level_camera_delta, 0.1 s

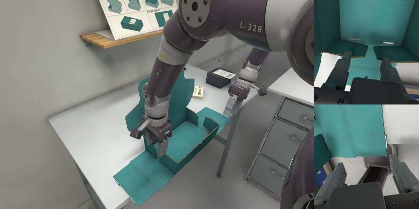R 330 512 657, -31 91 -29, 66 42 62, 80. L -10 480 427, -2 100 3, 64 4 -77, 54. Base. Camera 1466, -1 58 82, 100 2 0

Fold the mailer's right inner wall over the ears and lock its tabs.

R499500500 L501508498499500499501 B500500500
